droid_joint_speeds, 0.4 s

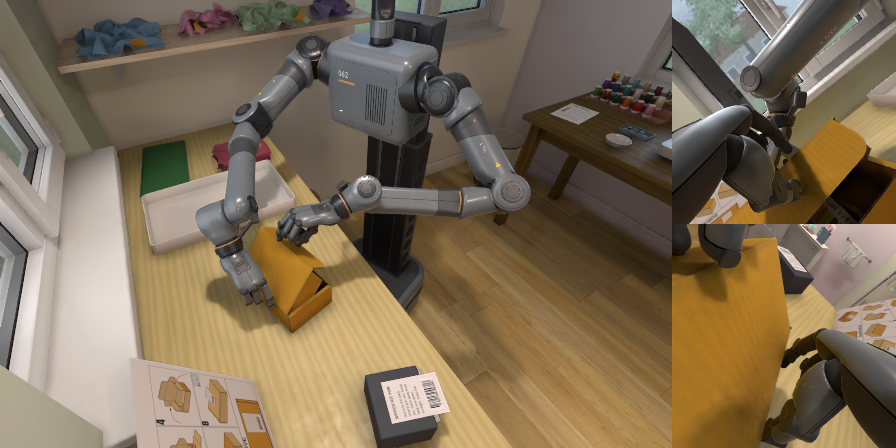R joints 66 16 -61 55 86 -53 -36, 658 77 64, 1 0 -100, 24 97 0, 47, tips 17 3 124, 27 89 125, 6 44 75, -13 40 67. L joints 10 56 -42 128 -7 -33 58, 535 87 170, 49 -27 -83, -73 40 -56, 19, tips 17 -22 123, 26 -72 125, 6 -44 75, -13 -40 66. Torso joints 672. Base. Camera 914 561 783, -55 -47 -69, -64 77 -2

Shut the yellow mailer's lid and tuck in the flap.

[0.00, 0.00, 0.00, 0.00, 0.00, 0.00, 0.00, 0.51, 0.000, 0.000, 0.000, 0.000, 0.000, 0.000, 0.000, 0.000, 0.000, 0.000, 0.000, 0.000, -0.07, -0.23, -0.01, -0.11, -0.23, -0.14, 0.05, 0.77, -0.002, 0.002, 0.002, 0.000, 0.000, 0.000, 0.000, 0.000, 0.000, 0.000, 0.000, 0.000, 0.000, 0.000, 0.000, 0.000]
